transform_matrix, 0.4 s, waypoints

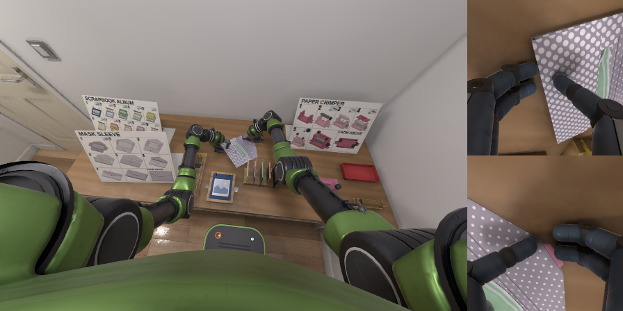R 692 -52 1, 12 5 -99, 18 -98 -3, 15, tips 0 -16 128, 12 16 131, -12 16 130. L 601 118 22, 11 -30 -95, 33 -89 32, 17, tips 0 18 145, 12 -16 146, -12 -16 147. Base. Head 6 60. Camera 99 8 826, 50 5 -87, 10 -99 0
right matrix: 0.977 0.176 0.122 0.692 0.170 -0.984 0.052 -0.052 0.129 -0.030 -0.991 0.001; gripper: 0.015; thumb: 0.000 -0.016 0.128; index: 0.012 0.016 0.131; middle: -0.012 0.016 0.130
left matrix: 0.938 0.331 0.107 0.601 0.348 -0.889 -0.300 0.118 -0.004 0.318 -0.948 0.022; gripper: 0.017; thumb: 0.000 0.018 0.145; index: 0.012 -0.016 0.146; middle: -0.012 -0.016 0.147
base: 0.000 0.000 0.000
head: 0.103 1.048

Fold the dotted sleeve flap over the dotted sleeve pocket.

right matrix: 0.992 -0.018 0.128 0.688 -0.020 -1.000 0.016 -0.053 0.128 -0.018 -0.992 -0.003; gripper: 0.018; thumb: 0.000 -0.018 0.130; middle: -0.012 0.017 0.131
left matrix: 0.938 0.332 0.104 0.601 0.348 -0.890 -0.296 0.118 -0.006 0.314 -0.949 0.019; gripper: 0.016; thumb: 0.000 0.017 0.145
